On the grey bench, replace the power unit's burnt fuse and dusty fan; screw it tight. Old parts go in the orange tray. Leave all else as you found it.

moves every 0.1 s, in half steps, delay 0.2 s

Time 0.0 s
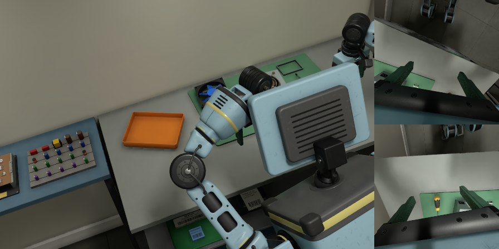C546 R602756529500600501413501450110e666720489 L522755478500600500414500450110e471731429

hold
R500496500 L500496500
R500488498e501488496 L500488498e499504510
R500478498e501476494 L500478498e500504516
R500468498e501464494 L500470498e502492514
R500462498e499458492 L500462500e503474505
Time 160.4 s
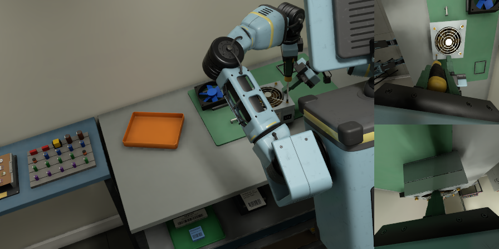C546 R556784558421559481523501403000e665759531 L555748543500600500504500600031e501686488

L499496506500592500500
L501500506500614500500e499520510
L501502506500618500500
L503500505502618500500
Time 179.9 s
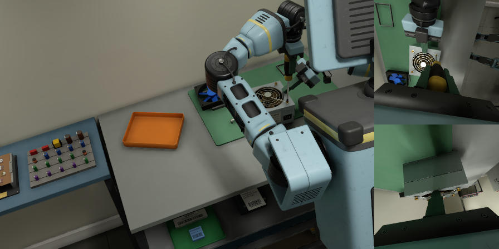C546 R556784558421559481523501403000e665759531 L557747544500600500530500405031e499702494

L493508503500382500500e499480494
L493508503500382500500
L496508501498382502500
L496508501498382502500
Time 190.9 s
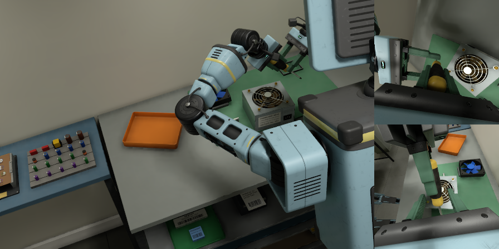C546 R553755557435569468455499589055e656728540 L552751555558577529431564466031e476729479

R500500500500500500460
R500500500500500500460
R500500500500500500460
R500500500500500500461
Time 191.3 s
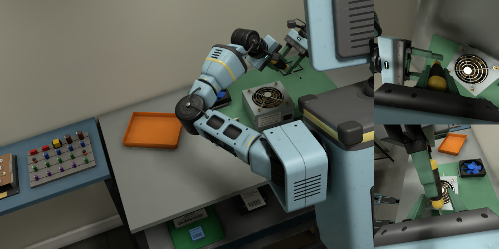C546 R553755557435569468455499589039e656729540 L552751555558577529431564466031e476729479

hold
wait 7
L500500498500502500521
hold
hold
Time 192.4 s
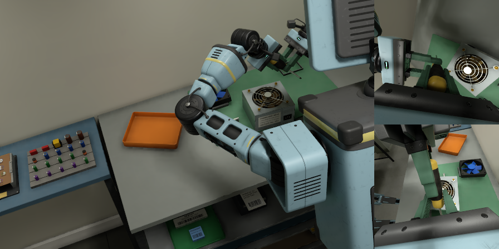C546 R553755557435569468455499589030e656729540 L552751555558577529431564466031e476729479

hold
R500498500
hold
L494492497
L483478492
L472462484
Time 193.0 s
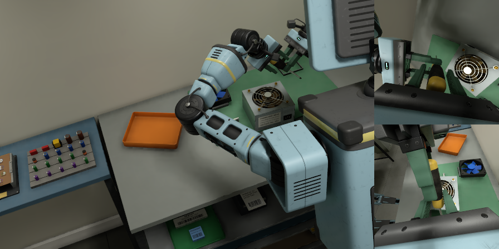C546 R553756557435569468455499589030e656729540 L552751555558577528431564467052e476729479

L464450481
L464450481
L472460484
L481474489
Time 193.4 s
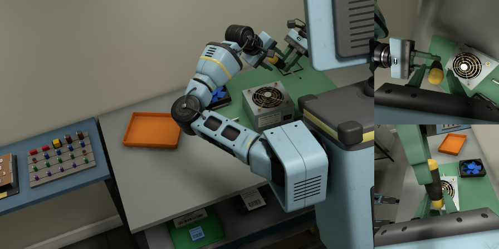C546 R553755557435569468455499589030e656729540 L545742552558577528431564467052e473725475

hold
L498498500
hold
hold
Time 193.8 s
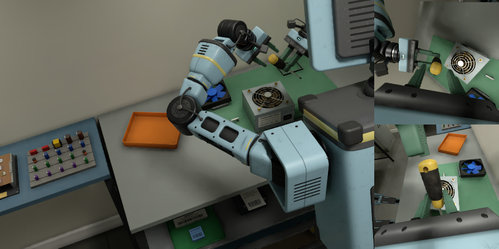C546 R553755557435569468455499589030e656729540 L542738550558577528431564467052e471723474

R521510511521482497500e504486501 L471514494496502512500e493488493
R543524524542462490500 L437530489492506525500e490482486
R556530534553448485500 L411538485489508533500
R563536537557438482500 L398546481486510538500
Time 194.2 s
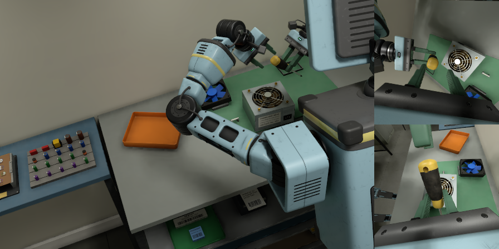C546 R556757559439574470447490584030e656727540 L537740549553580526427559467052e471722473

R567538540556430478500 L392546481486510542500
R569538540552426475500 L392546481486512542500
R567538540544424472500e492478501 L392546481484512540500
R567540540537424469500e490480501 L394544481484510540500
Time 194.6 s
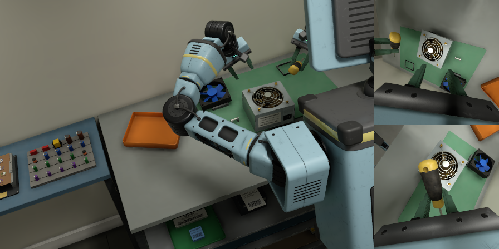C546 R571766568467593484410474534030e656723540 L512751544526596513409529469052e468719470

R562554535531428468500e490496501 L407536483485510534500
R552570530522438471500e492512499 L431526486488508527500
R535584521513458480500e492526499 L463514493494504515500
R518588513507478491500e494536499 L488504498
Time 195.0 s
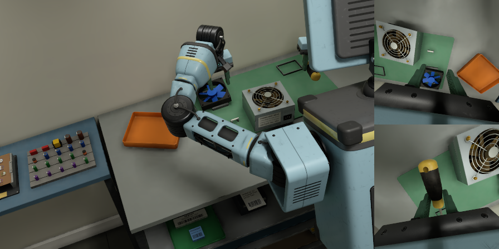C546 R585779575495600497403495478030e654722540 L492759541502600501403502475052e468718469

R507588505505490497500
R502584500
R500572500
R498554500
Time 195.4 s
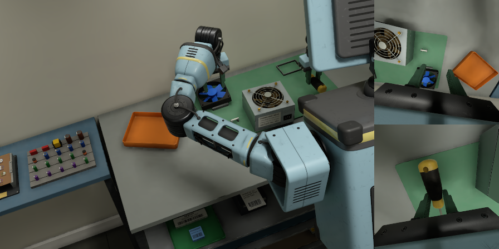C546 R587796577501600500405500468030e653728540 L491759540500600500403500475052e467718468

R500536500
R500526498
R500514500
hold
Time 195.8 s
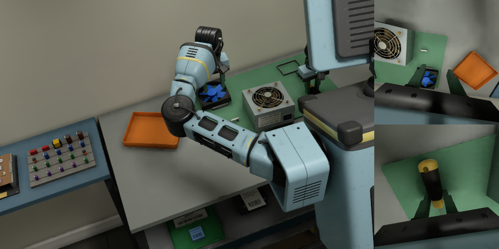C546 R587808577500600500405500468030e652736539 L491759540500600500403500475052e467718468

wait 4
R500502500
R500504500
hold
hold
R500504500500500500520
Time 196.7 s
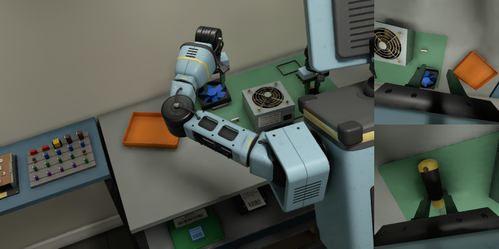C546 R587808577500600500405500468030e651736538 L491759540500600500403500475052e468718468

hold
hold
hold
hold
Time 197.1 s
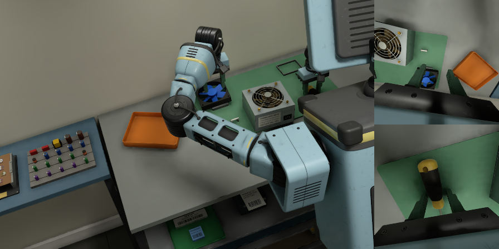C546 R587809577500600500405500468050e651737538 L491759540500600500403500475052e468718468

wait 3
R500474500
R498448498e507468505
R493436493499494504500e513462506
R486438484501484510500e521470505
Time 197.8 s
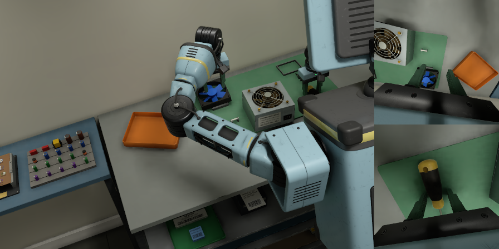C546 R587807577500600500405500468050e652736539 L491759540500600500403500475052e467718468

R468444467505466523500e538480503
R448448450509448536500
R440456439514440540500
R436456436520438541469
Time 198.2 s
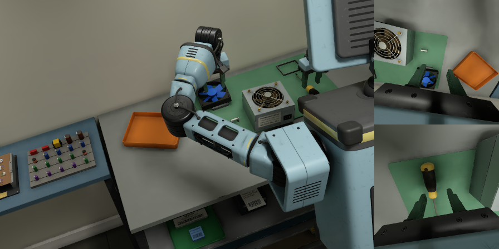C546 R582792572487599502414490450050e660729540 L491759540500600500403500475052e468718468

R436460436527440540500
R438466437531442541500e531512496
R441474435535444539500
R442480437535446537500
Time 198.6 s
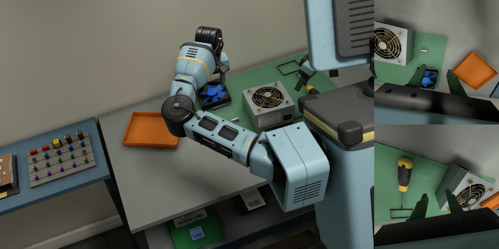C546 R570783560460591506445481419036e666731539 L491759540500600500403500475052e468718468

R453488449530458533500
R465494463523470523500
R481498479514484514500
hold
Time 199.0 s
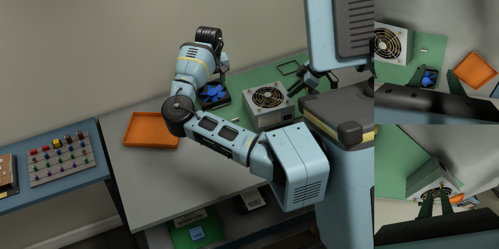C546 R558778547434575507484495401019e670735538 L491759540500600500403500475052e467718468

hold
R502500500
hold
R500500500
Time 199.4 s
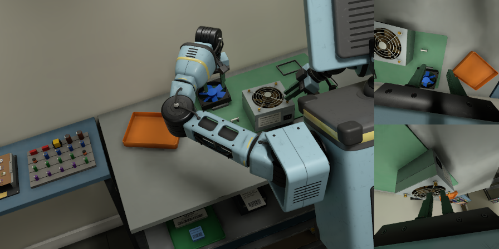C546 R555778544429570507491500400019e671737538 L491759540500600500403500475052e467718468

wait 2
R500512498
R501524496
R500524498
R500516500
R500510500
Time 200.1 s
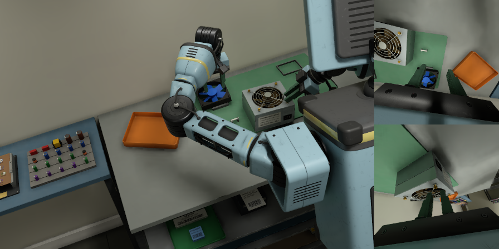C546 R555781543429571507491500400019e671739537 L491759540500600500403500475052e467718468

hold
hold
R500500498500500500489
hold
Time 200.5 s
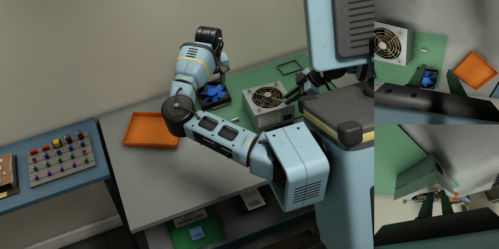C546 R555783543429570507491500400019e671740537 L491759540500600500403500475052e467718468

R500500500
R500500500500500500497
hold
hold
hold
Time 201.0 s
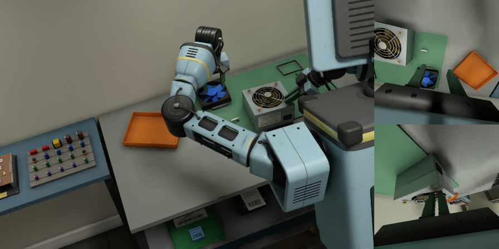C546 R555783543429570507491500400008e671740537 L491759540500600500403500475052e467718468

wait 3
R500500500500484498500
R500500498498470498500
R500498498498468500500e493488503
R500498498500472502500
R500492498500482502500
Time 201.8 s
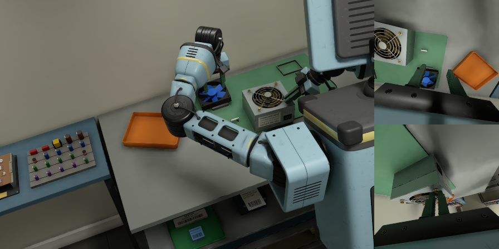C546 R555783543430571496505500400008e670738537 L491759540500600500403500475052e467718468

R500488498
hold
hold
hold
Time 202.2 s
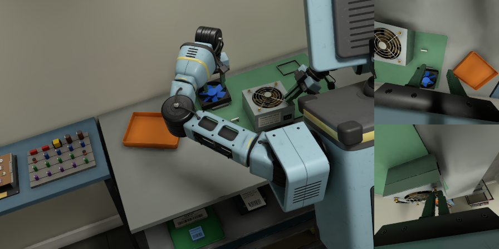C546 R555782543430571489515500401008e670738537 L491759540500600500403500475052e467718468

R500474502500516500500
R499450504498534498500
R505448507484546496500
R510464512467554493500
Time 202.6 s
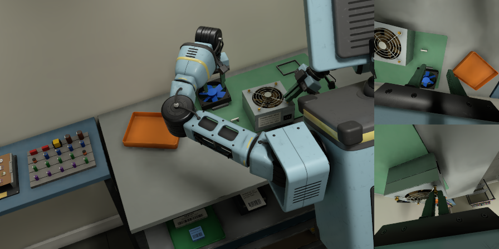C546 R555777543429571495507499400008e670734538 L491759541500600500403500475052e468718468

R518480519445560488500e500482502
R523496523429564486500e498490502
R527504524422570483500e496496501
R527508522422572479500e494498501
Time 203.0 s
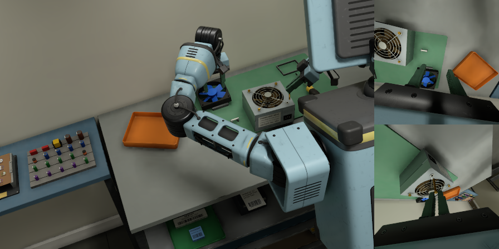C546 R557771545433574501472477407008e671731538 L491759540500600500403500475052e468718468

R527504522427572475500e492492501
R527506520429574474500e490490503
R528508518432574470500e490488503
R530512518434576466500
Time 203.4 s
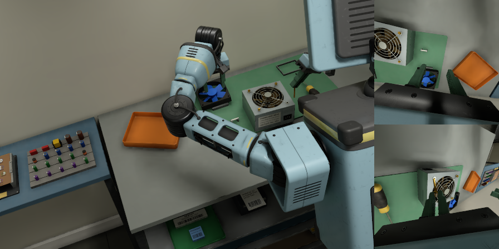C546 R563772551442581489428443460008e670730539 L491759540500600500403500475052e468718468

R530526518439576463500
R528554516443576460500
R524586514454564465500
R519606509465550473500e480538497
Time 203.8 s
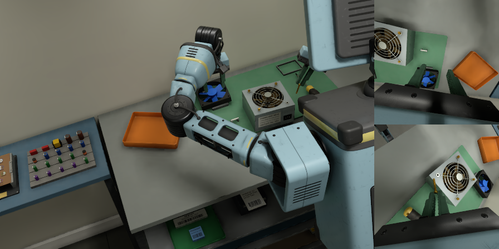C546 R570776555453585477414461533008e667728539 L491759540500600500403500475052e468718468

R513602506475536480500e480538495
R507582505484524486500
R504556503493512493500
R502536500499506496500
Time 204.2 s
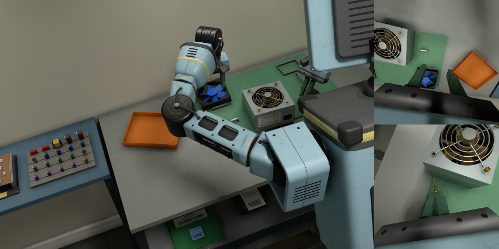C546 R574796557461586468430495571008e662735539 L491759540500600500403500475052e468718468

R502526500500502498500
R502524500
R500514500
hold
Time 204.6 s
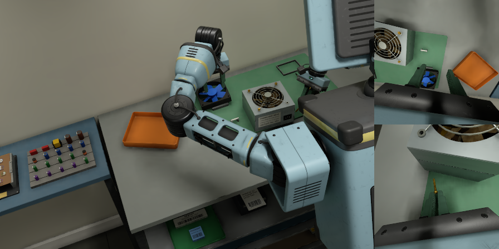C546 R575806557462587467435500576008e660740538 L491759540500600500403500475052e468718468

hold
R500500500
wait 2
R500502500
R500504500
hold
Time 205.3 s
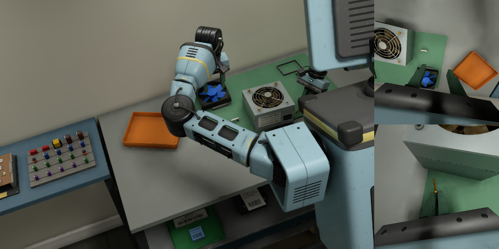C546 R575808557462587467434500576008e660741538 L491759540500600500403500475052e468718468

R500504500
hold
hold
R500502500500500500509
hold
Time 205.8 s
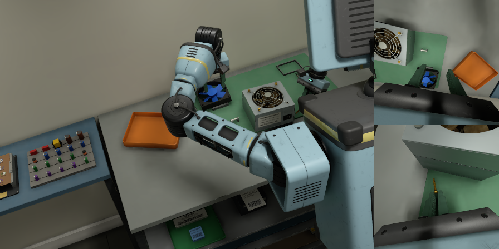C546 R575808557462587467434500576008e660741538 L491759540500600500403500475052e468718468

hold
hold
hold
hold
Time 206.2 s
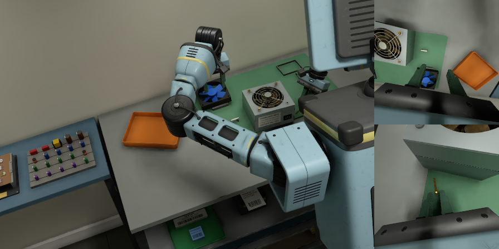C546 R575808557462587467434500576017e660741538 L491759540500600500403500475052e468718468

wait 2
R496474501502498500500
R492444503503494505500
R479416505512480512500e503458508
R465406507525464522500e497454508
R444404508540444532500
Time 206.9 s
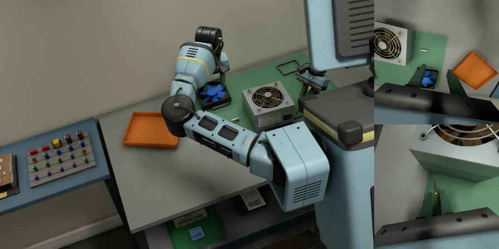C546 R574802557462587468433498574017e661739538 L491759541500600500403500475052e468718468

R430416510551430538500
R422450511557424538500
R417476513563420539500e458504498
R420492511568420536500
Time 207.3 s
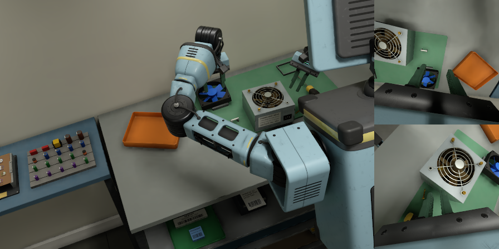C546 R563782559454586476414465538017e657731539 L491759540500600500403500475052e468718468

R420492509572422532500
R420494507575424529500
R420496507577426525500e455508492
R423496505582428522500e455504492
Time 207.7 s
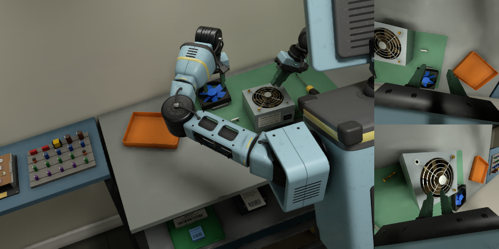C546 R543778562441580489431444454017e645734538 L491759540500600500403500475052e468718468

R424494505582430518500e455504488
R437496503569442512500e461504488
R455498502553458508500e471504492
R477500503530478504500e486502496
